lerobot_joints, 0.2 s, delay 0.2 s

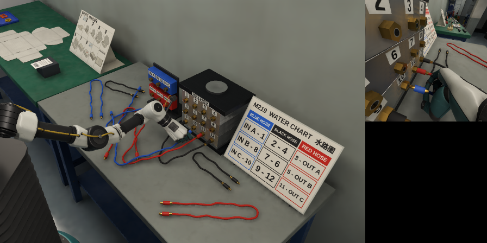R joints 32 44 43 -9 -70 124, 408 -773 886, 38 -34 -86, -68 -73 -1, 0, tips 16 35 106, 20 55 109, 6 45 62, -10 43 56, -22 42 50. Torso joints 363. Base. Camera -837 -871 2010, 77 7 -64, 10 -99 1
{"j1.pos": 32.0, "j2.pos": 43.8, "j3.pos": 43.3, "j4.pos": -8.7, "j5.pos": -69.9, "j6.pos": 123.9, "grip.pos": 0, "thumb_x.pos": 15.8, "thumb_y.pos": 35.4, "thumb_z.pos": 105.8, "index_x.pos": 19.6, "index_y.pos": 55.2, "index_z.pos": 108.8, "middle_x.pos": 6.4, "middle_y.pos": 44.8, "middle_z.pos": 62.2, "ring_x.pos": -10.5, "ring_y.pos": 43.0, "ring_z.pos": 55.6, "little_x.pos": -21.7, "little_y.pos": 42.0, "little_z.pos": 50.4, "t1.pos": 362.8, "forward.pos": 0.0, "left.pos": 0.0, "turn_left.pos": 0.0}

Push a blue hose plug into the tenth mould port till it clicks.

{"j1.pos": 36.6, "j2.pos": 42.9, "j3.pos": 37.3, "j4.pos": -11.3, "j5.pos": -66.9, "j6.pos": 123.0, "grip.pos": 0, "thumb_x.pos": 18.9, "thumb_y.pos": 44.3, "thumb_z.pos": 102.3, "index_x.pos": 20.6, "index_y.pos": 46.0, "index_z.pos": 103.3, "middle_x.pos": 6.4, "middle_y.pos": 44.5, "middle_z.pos": 62.7, "ring_x.pos": -10.7, "ring_y.pos": 43.4, "ring_z.pos": 55.4, "little_x.pos": -21.2, "little_y.pos": 41.2, "little_z.pos": 50.5, "t1.pos": 362.8, "forward.pos": 0.1, "left.pos": -0.1, "turn_left.pos": 0.0}
